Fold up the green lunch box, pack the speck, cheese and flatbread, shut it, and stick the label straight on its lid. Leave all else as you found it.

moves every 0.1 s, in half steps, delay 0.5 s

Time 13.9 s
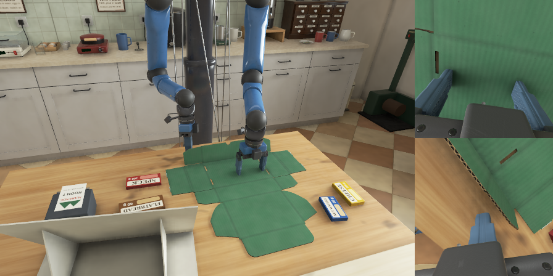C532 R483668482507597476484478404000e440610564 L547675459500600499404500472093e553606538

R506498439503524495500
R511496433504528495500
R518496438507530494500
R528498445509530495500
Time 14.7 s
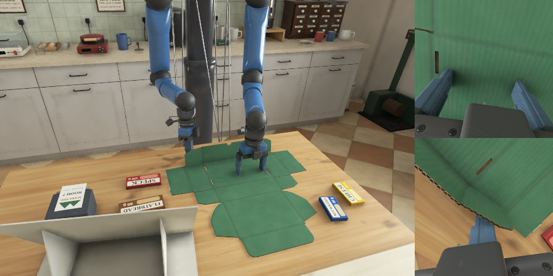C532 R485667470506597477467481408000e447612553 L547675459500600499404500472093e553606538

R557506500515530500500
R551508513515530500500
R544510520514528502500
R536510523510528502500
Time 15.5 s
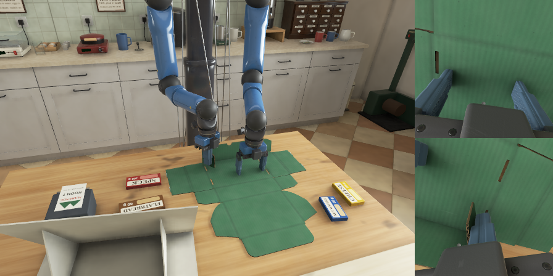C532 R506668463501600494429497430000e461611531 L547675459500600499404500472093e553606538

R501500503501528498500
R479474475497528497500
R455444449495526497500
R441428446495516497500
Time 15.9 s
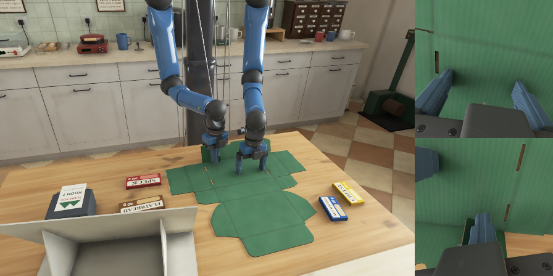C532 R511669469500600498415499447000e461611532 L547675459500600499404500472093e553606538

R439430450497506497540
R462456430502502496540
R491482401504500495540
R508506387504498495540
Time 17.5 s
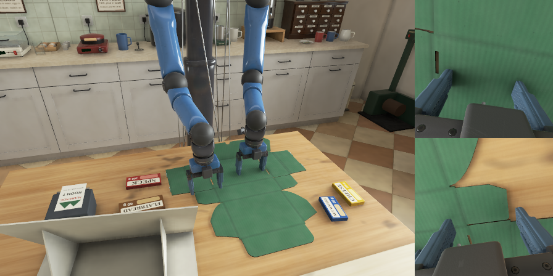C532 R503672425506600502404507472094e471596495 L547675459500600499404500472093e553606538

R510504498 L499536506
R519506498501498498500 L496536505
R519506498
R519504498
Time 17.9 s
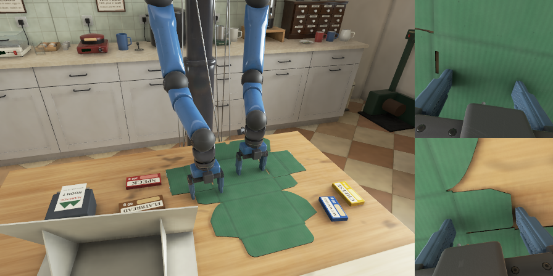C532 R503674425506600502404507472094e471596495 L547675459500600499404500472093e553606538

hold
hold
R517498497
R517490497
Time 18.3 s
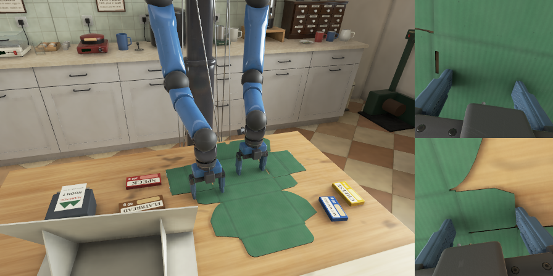C532 R504675426505600502404506472094e472596495 L547675459500600499404500472093e553606538

R519486498
R519484498
R521482498
R522482499
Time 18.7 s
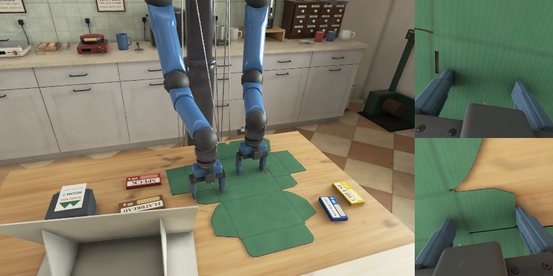C532 R504674426505600501404505472094e472596495 L547675459500600499404500472093e553606538

R526482501
R528480502
R532482502
R534484503
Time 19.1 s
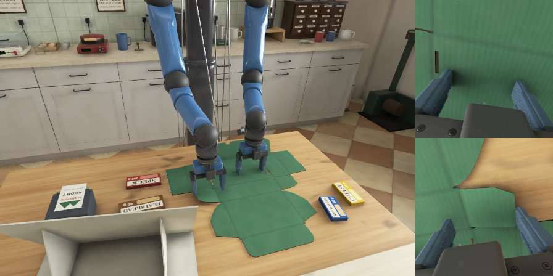C532 R505670426505600501404505472094e472597496 L547675459500600499404500472093e553606538

R538486504
R538490504
R544490505506498483500
R551488504509498471500
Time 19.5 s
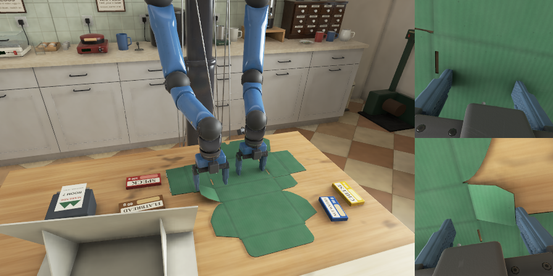C532 R508663427504600501404504472094e473597497 L547675459500600499404500472093e553606538

R554496503511498466500
R555508499510498463500
R553522496510498465500
R549536494509496467500
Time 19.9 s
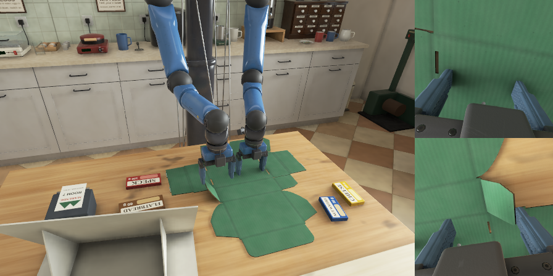C532 R514657429507600502404507472094e475596498 L547675459500600499404500472093e553605538

R541546492507496470500
R535526496506498477500 L497536507
R529522504504498482500
R524526505503498488500
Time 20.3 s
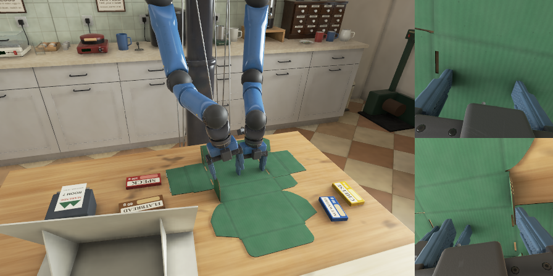C532 R524653431527596508407528474092e474596496 L547675459501600498404500472093e553605537

R517530501503500495500
R512530497
R506522496501500498500
R498506495500500500500
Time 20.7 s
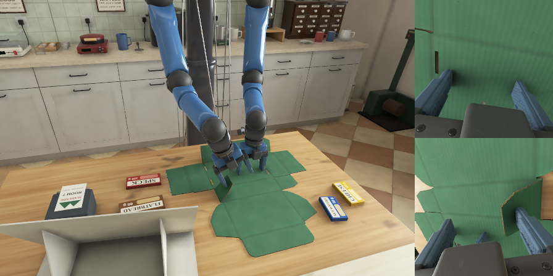C532 R532660431542590513414544474094e474595494 L547675459500600499404500472093e553606538

R475470488498500504500
R450440484496500509486
R432432484490500517500
R423442491485500524500
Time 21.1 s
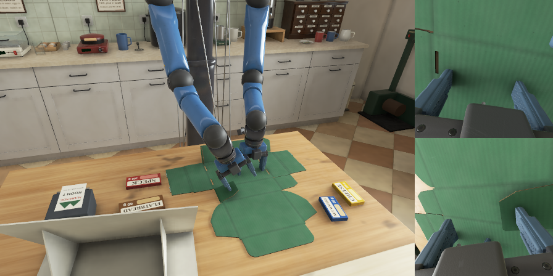C532 R535665432545588513415547475094e475594493 L547675459500600499404500472093e553606538

R409470498487502523500
R398498501493502521500
R394514502496500518500
R394520502497500516500
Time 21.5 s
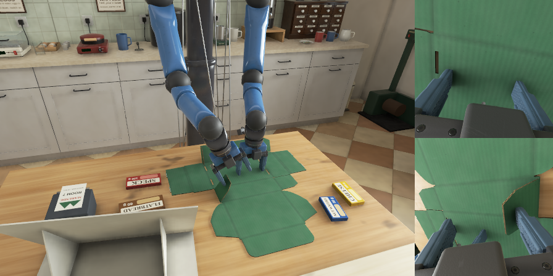C532 R525654431538592509412539472094e471598498 L547675459500600499404500472093e553606538

R396528501497500516500
R402538499500500515500
R417560495501500516500
R435576492504500515500
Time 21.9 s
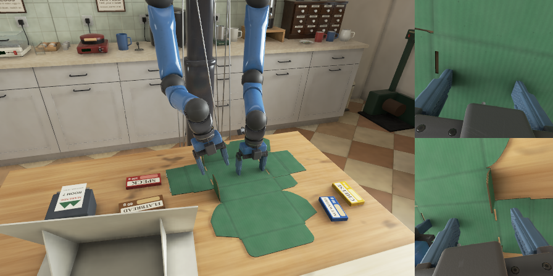C532 R504650432524597501407523471079e464603505 L547675459500600499404500472093e553606538

R459572492504502511500
R479560493501502507500
R494552495
R502546496
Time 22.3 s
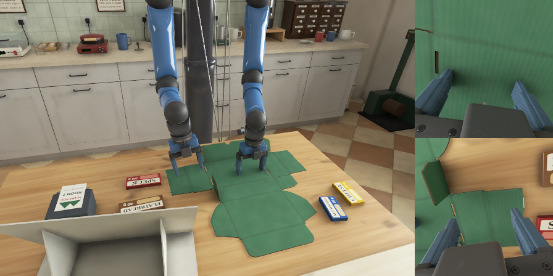C532 R483658433512599500405512471079e459606510 L547675459500600499404500472093e553606538

R502528496502500501500
hold
R501506494
hold
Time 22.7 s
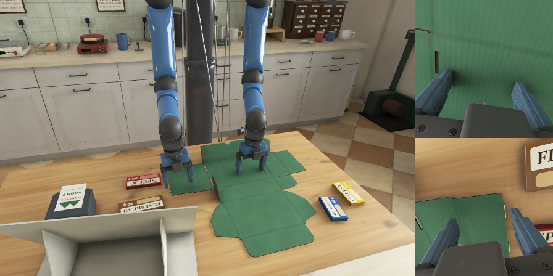C532 R477672433507600502404507472079e458606510 L547675459500600499404500472093e553606538

R503506495
R508506497
R514506498501498498500
R516506499
R516506499
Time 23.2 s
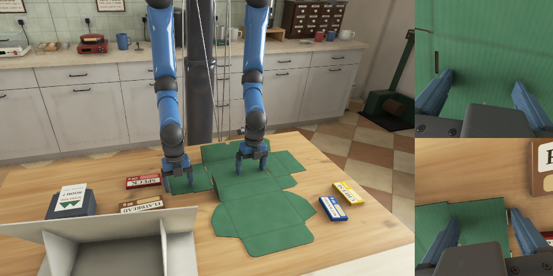C532 R477675433506600502404506472079e458605509 L547675459500600499404500472093e553606538

R516506499
R514504498
R513498500
R513492500502500496507
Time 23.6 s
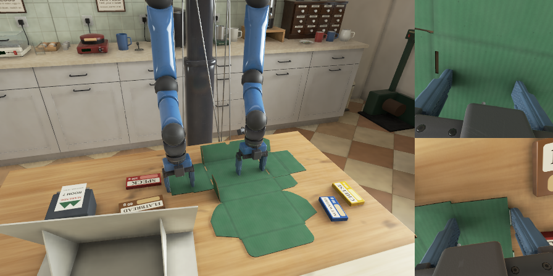C532 R478675434506600502404506472081e459605509 L547675459500600499404500472093e553606538

R514488498
R516484499
R518482499
R520480500503498495500
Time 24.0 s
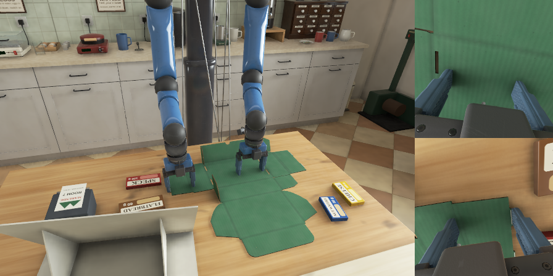C532 R478674434505600501404505472083e459605509 L547675459500600499404500472093e553606538

R522480501
R525480503
R530480503
R531482503
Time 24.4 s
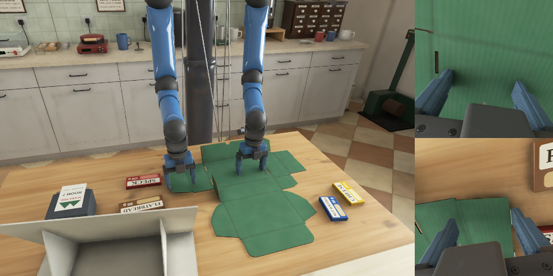C532 R479670434504600501404504472083e459606510 L547675459500600499404500472093e553606538

R535484505
R530488503
R494500493
R458514481
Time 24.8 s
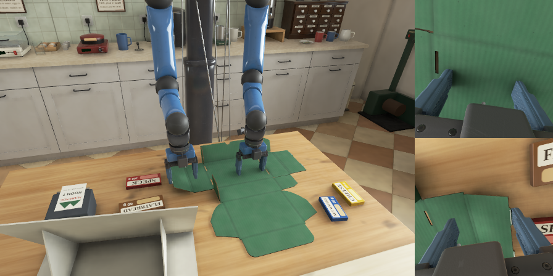C532 R482664435504600501404504472083e460606510 L547675459500600499404500472093e553606538

R451536477
R465556481
R486564491
R504558495
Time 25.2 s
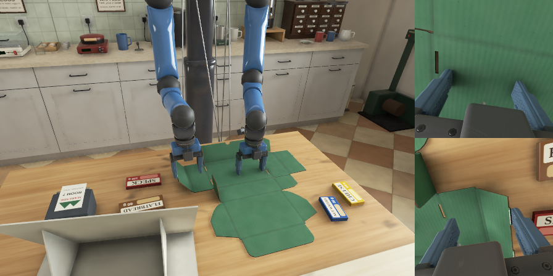C532 R484660435505600502404506471080e460606510 L547675459500600499404500472093e553606538

R518536499
R523512502
R519490502
R516476503
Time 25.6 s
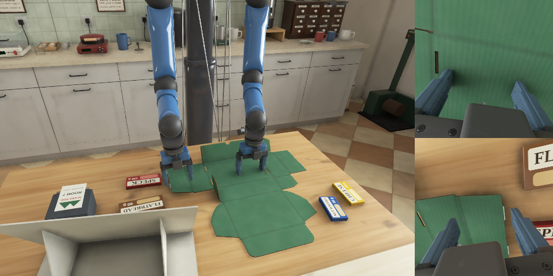C532 R476670433507600502405507471080e458605509 L547675459500600499404500472093e553606538

R520470505
R526468505501500498460
R532468508501500503460
R532472506500500504460
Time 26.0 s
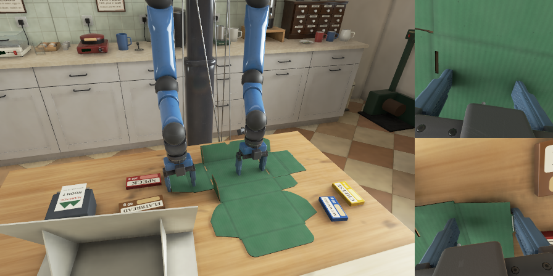C532 R479672433506600502404506471082e459605509 L547675459500600499404500472093e553606538

R521486503501500503460
R509498500502500501460
R503504497501500498460
R503504495501500498465
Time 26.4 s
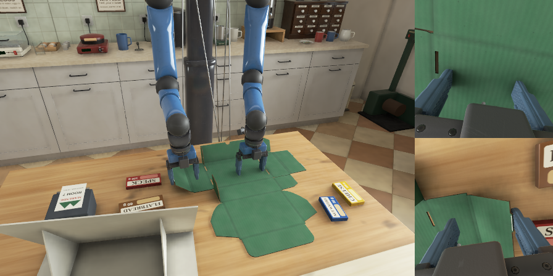C532 R484664435505600501404505471079e460606511 L547675459500600499404500472093e553606538

hold
hold
hold
R502492496
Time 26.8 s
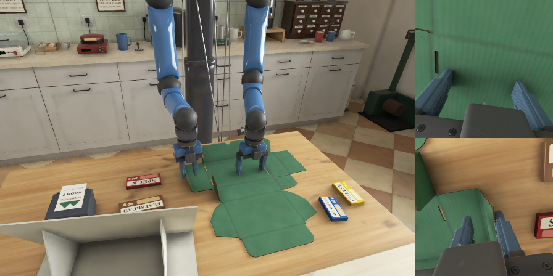C532 R487662436503600500404503471020e461606511 L547675459500600499404500472093e553606538

R506476496498500499500
R512464499495500497500
R520456500493500497500
R529452504492500494500
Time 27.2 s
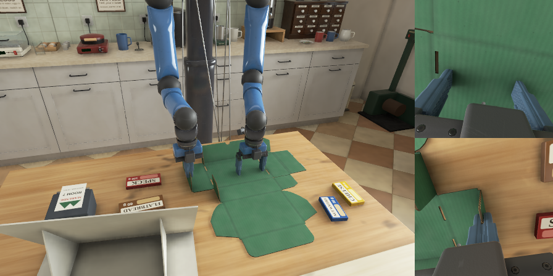C532 R486662436503600501404503471002e461606511 L547675459500600499404500472093e553606538

R539452507490498493500
R548460511489498495500
R555470514489500495500
R557482515490500493500
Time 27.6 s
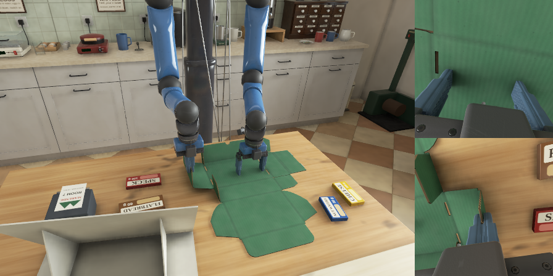C532 R488653436503600499404502471002e462606512 L547675459500600499404500472093e553606538

R551492515492498494500
R532500508
hold
hold
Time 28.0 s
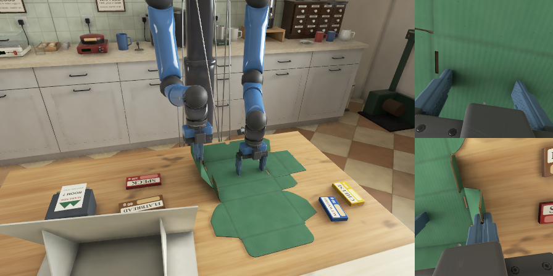C532 R498643439504600492404502471003e465606514 L547675459500600499404500472093e553606538

hold
R501506498499498497516
hold
hold
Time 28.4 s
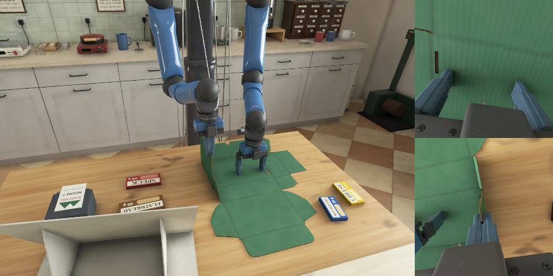C532 R505641441506599488404502471002e466607515 L547675459500600499404500472093e553606538

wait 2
R500504496501500498500
R493486501495500496540 L497520503503500497460
R481454513488500492540 L495490497503500497460
R496458529488500492540 L498454504499500497460
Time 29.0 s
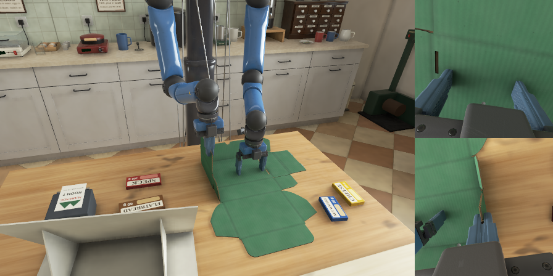C532 R505642441506599488404502471015e466607516 L547675459500600499404500472093e553606538

R538496542496500498540 L508420521493500497500
R568532549506500505533 L517410543490500498460
R575554543512500508500 L525412551487500499460
R563572525516500509500 L538432557487498499460
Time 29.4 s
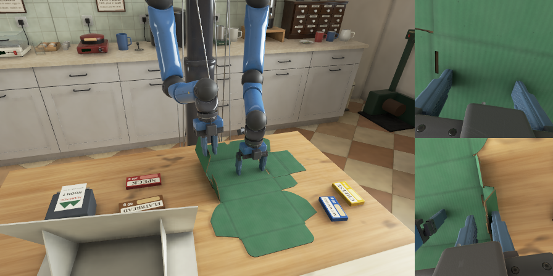C532 R504639443509598485405504470039e464609519 L546674459500600500404500472094e552606538

R545586508519500511500 L552458564490498498460
R530594496517500510500 L559478573491500496467
R521598497513500506500 L557490581491502496500
R513588500507502503500 L541500592491504496500
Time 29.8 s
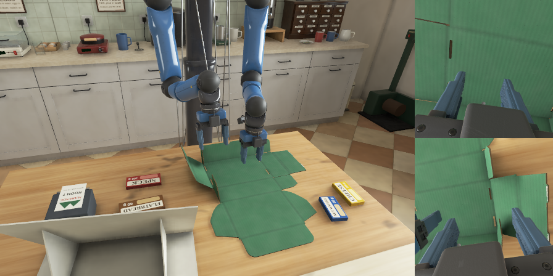C532 R513640451509598485405504470094e467609522 L548658465502600494404501472053e553609549

R505572503 L516506600492506494500
R499560506 L495512601494508495500
R495554506 L487518600494508495500
R496540505 L488532578495504497500
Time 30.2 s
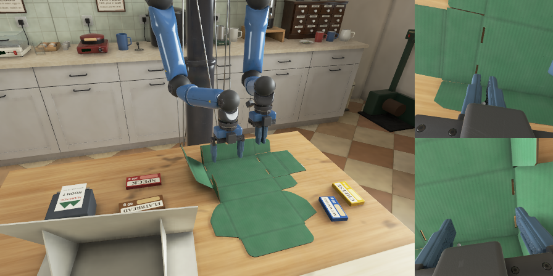C532 R522657453501600496404500471094e472606517 L559649477504599487404500471005e555612562

R494536504 L497556540498498499500
L505572503499494502500
L508576477499490502500
L507558475499490502500
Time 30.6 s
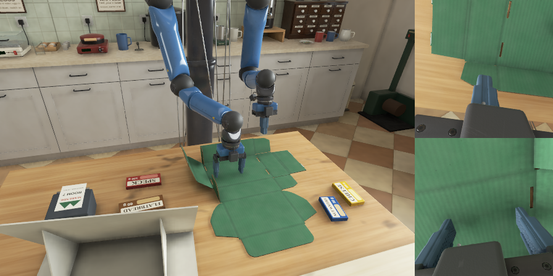C532 R524675453500600500404500472093e475604515 L563651501506598479403501476000e554610594

L504526486
hold
hold
hold
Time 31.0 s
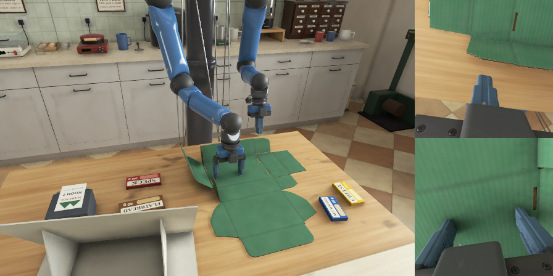C532 R524675453500600499404500472093e475604515 L562661509507597477403501475000e553608602

L503502493
L504502491
L503502488
hold
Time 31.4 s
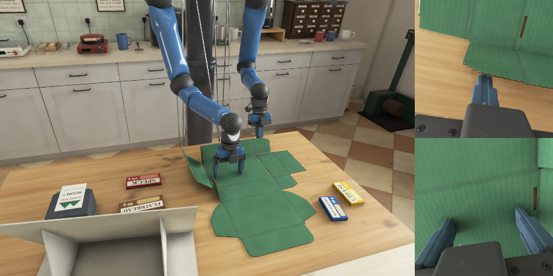C532 R524675453500600499404500472093e475605515 L563668507507597476404500471000e553609599

hold
hold
L519498469
L534494441502500501500
